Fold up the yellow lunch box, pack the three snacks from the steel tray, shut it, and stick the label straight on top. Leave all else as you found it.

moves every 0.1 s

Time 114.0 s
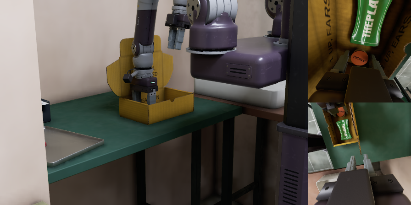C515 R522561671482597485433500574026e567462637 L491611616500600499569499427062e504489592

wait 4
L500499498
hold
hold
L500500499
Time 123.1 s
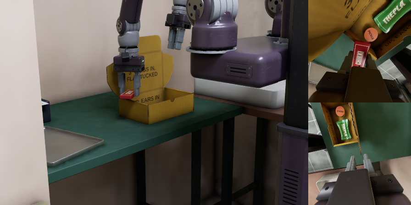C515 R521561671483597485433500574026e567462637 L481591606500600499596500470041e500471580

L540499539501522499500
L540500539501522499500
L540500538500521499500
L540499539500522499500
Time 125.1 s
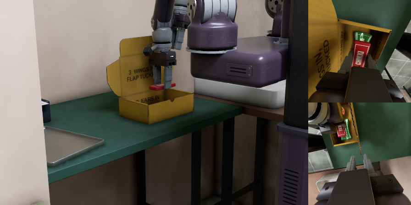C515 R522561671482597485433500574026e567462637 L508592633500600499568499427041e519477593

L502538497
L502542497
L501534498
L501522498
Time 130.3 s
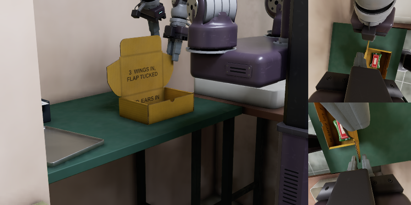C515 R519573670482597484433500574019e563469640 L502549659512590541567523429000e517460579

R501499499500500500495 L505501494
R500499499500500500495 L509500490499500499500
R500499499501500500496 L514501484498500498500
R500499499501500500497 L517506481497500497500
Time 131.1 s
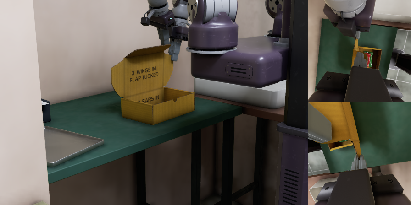C515 R520573670482597485432499573003e563469640 L511555650516591537568517429000e520458578

L510532487
R500498500499501500497 L506530492
R500498500 L500527498499501501500
L495521504500501501500
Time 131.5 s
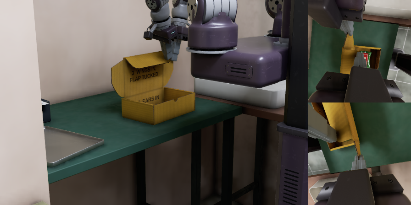C515 R520573670482597485432499573002e563469640 L514568647517592536568515428000e519463581

R500498500500501500504 L493516506
R500498499500501500500 L495508504
L499502500
L505491494
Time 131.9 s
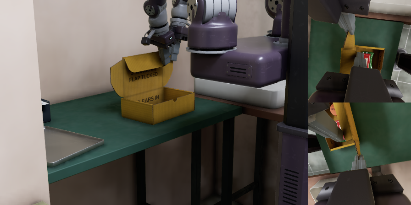C515 R519573671482597485433499574002e563469640 L512572649517592536568516428000e518467584

L510481489499499499500
L505471494
L495465501
L479463503503500503500
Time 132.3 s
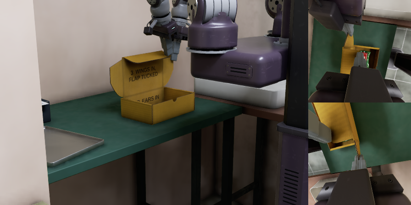C515 R520572670482597485433499574002e563469640 L513561647518592535569514429000e520460578

L466467499504500507510
L459478485499500506509
L457491471493500504504
L457499465490499503500
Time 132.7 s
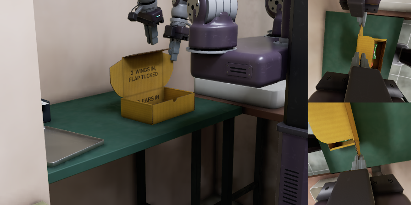C515 R520572670482597485433499574002e563469640 L497552642511593534567518428010e515455572

L457500464488499503509
L457500464488499503500
L457500464488498503507
L457501463488498503500
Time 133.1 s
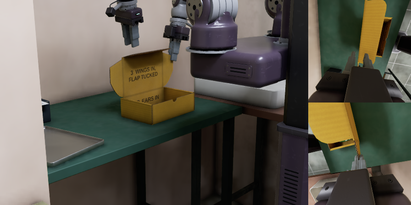C515 R519572670482597485433500574002e563469640 L479552627507598519568509427026e508455569

L458504464487499503500
L463518470487499504500
L472531478489499505500
L484524487493499504500
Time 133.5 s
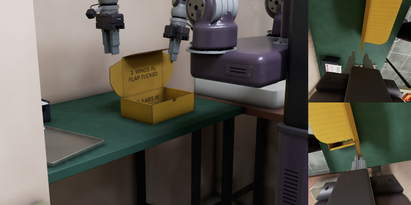C515 R519572670482597485433499574002e563469640 L463559615502600502569500427026e499461570

R501499499
L500500498
hold
hold
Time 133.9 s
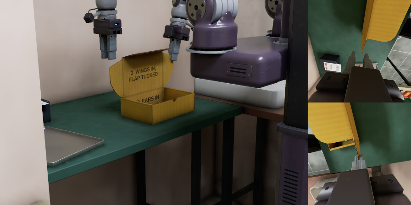C515 R520573670482597485433499574002e563469640 L462561613501600499569499428026e499463571

hold
hold
hold
R501499499500500500508 L506508494500497500506
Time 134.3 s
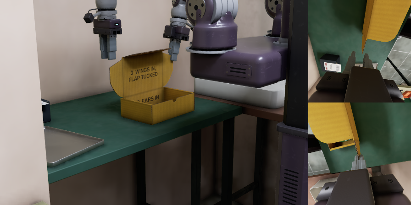C515 R519573670482597485433500574002e563469640 L462561614501600499569499428026e499463571

L509518491500495500500
L507523493500496500500
L503522497500498500497
L501516498
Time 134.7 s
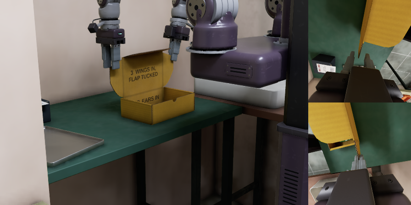C515 R520573670482597485433500574002e563469640 L464569611501600499573499431032e498466573

L501508499500500500497
L501503499
L501500499501501500497
hold
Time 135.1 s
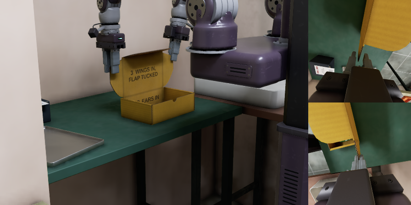C515 R519573670482597484433500574002e563469640 L464573611501600499573499431024e497467573

L500499499500500500497
hold
L501499499500500500497
hold
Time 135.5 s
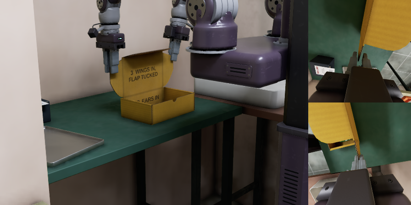C515 R519573670482597484433500574002e563469640 L464573611501600499573499431018e497467573

L501499499500500501497
hold
L500499499500500500497
hold
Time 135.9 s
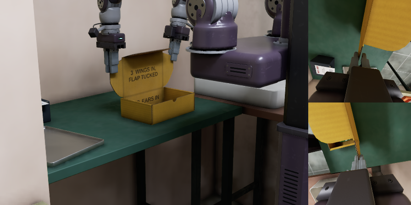C515 R520573670482597484433500574002e563469640 L464573611500600499573499431012e497467573

L500499499500500500497
hold
L501499499500500500497
hold
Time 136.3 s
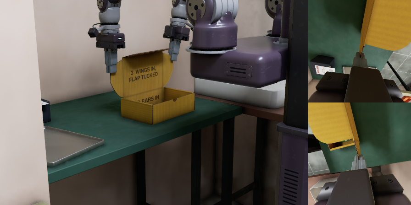C515 R519573670483597484433500574002e563469640 L464573611501600499573499431002e497467573

R500498499500501500500 L501499499500499500500
R500498499501503499500 L502499498500494500500
R501498498502507498500 L504499497500488500500
R504498493502516495500 L509499494500480499500
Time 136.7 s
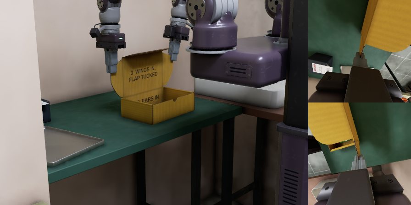C515 R519572670483598486436500577002e563468639 L464573611501600499579499438002e497466573

R508499488500524492500 L513499492499473497500
R509499483497529490500 L516499492498469494500
R508499482493531489500 L518499494499467492500
R506500480490532490500 L520500495501466491500
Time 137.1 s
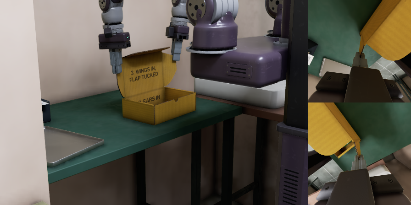C515 R522572665489599488472508596003e562465635 L470572608507600498597492477002e498465572

R505501479488531492500 L521501496502467489500
R503501478485532494508 L521502497503467488500
R502501478483532496500e499506505 L521503499505468487496e492497494
R501502479482531500508e505505508 L521504499508469486497
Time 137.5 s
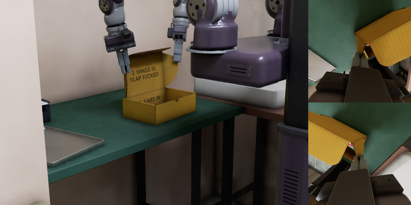C515 R523572657487596476518526595007e563465636 L478572607519598509595479523005e497462569

R499503480482530506508e509503509 L521505500510469485500
R499503481483528510508e512502509 L520506500512472485497
R499503483484526513508e512502510 L519506500513474485497
R500505485487522515508e513506511 L518507498514479486497e492506494
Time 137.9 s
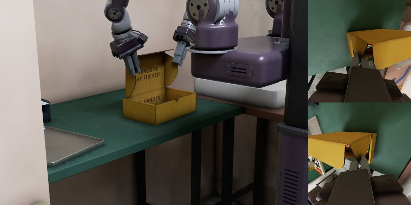C515 R523573649463586466546549574013e568465638 L485573608523591534575461553010e497461564

R502506487490517516508e508505508 L516508497515484488497e488510492
R505507489495510517508 L514510494516490492497
R508508491499504517508 L513512491515496497500
R509510493505501515508 L511514490514499502497
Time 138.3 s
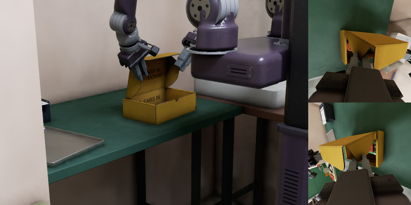C515 R524576644440573468543563564017e572468642 L490576607521581556566447553015e496464560

R510513494508499513500 L510516490512501506500
R510514495511497511508 L508517490510503509500
R510514496511497509500 L506517490508504509500
R506509498507498505500 L504512493504503505500
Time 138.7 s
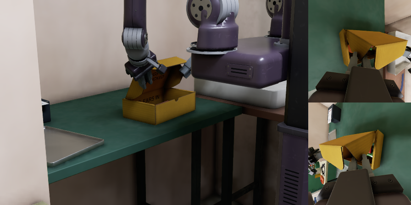C515 R528582642429567477530558576018e575475645 L493582603510573567577451542016e495471558

L502507496501501500508
R500500500
hold
hold
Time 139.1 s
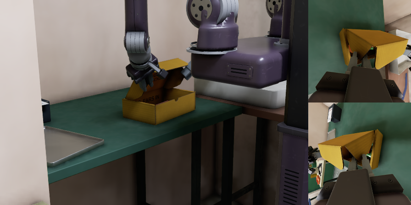C515 R529583642428566478528556578018e575476645 L494583603510573568578452540017e495473558

R502504498502500503509 L502505498502500500509
R503507497504500506500 L503508497503500502500
R503505498503500505500 L502506497503500502500
Re503504495 L501503497501500500512
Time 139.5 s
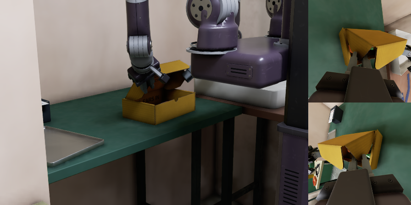C515 R530585641425563481525554580018e576480646 L494585602508570571580453538018e495475557

L500500498
L501498496
L509500486499500500500
R500500499500500500500 L514499476498502500500
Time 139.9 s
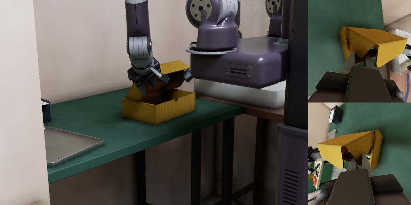C515 R530585641425563481525554580018e577480646 L495585600508570571579453538030e494475556

L506485470496506500500
L494470471493510501505
L485466480489518505500
L482471492487525509511
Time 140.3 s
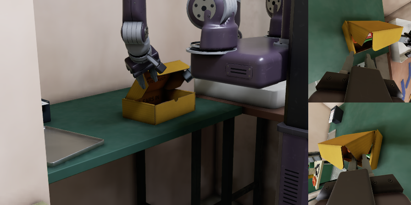C515 R529585641425563481525554580018e577480646 L494575589516577562586458529035e496462547

L480478503486530512500
L480483512486531513508
L483486518486531514500
L491488522487530513511
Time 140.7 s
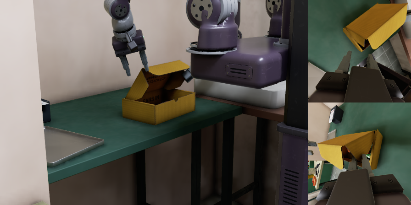C515 R529585641425563481525554580018e577480646 L486568593523591535597478494049e500454553

L505490528488528512500
L518494534489525511511
L527497537491522509500
L531498537492519508510
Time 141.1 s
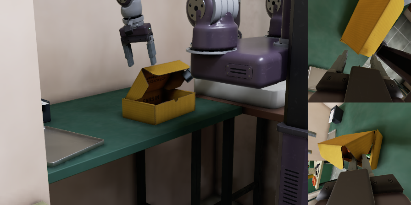C515 R529585641425563481525554580018e577480646 L492565607517598511591489460071e508454565

L531498537493518507500
L531499537493517506507
L530503536494515505500
L530508536495512503500
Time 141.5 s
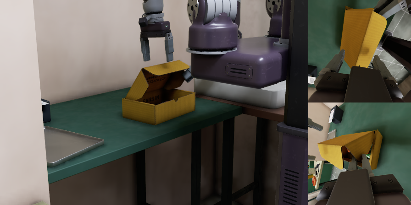C515 R530585641425563481525554580018e577480646 L505565623508600497579492439088e518459578

L529516535495506499500
L526521533497502496500
L515520520501500499500
L505515507505500504500
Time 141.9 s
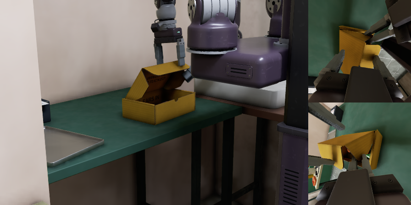C515 R530585641425563481525554580018e577479646 L516573637508599492575489435088e523470589

R500499498 L500508499
L499502497503500501500
L499500498
hold
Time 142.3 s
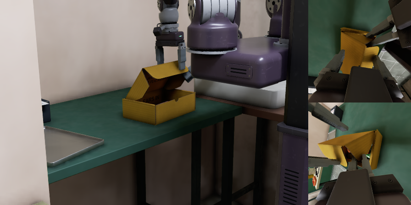C515 R530585641425563481525554580018e577479646 L516575637505600496575494434088e524470589

hold
hold
hold
R499500499 L499501499
hold
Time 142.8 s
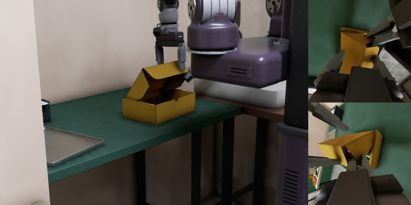C515 R530585641425563481525554580018e577480646 L516575637505600496575494434088e524470589

hold
hold
R502499500500500500510 L499501497500500501500
R507497503500499500512 L500503495501499502500
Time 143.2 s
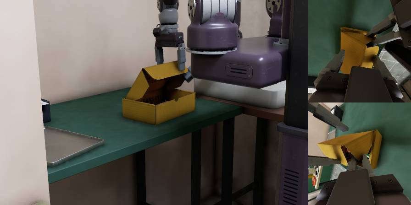C515 R530585641425563481525554580030e577480646 L515576636504600496575494435088e524470589

R516487510503496500500 L501503495
R522479518507491499510 L502502496501500501500
R513483527513482497500 L502502497501500501500
R499492533519474496511 L501502498502500501500
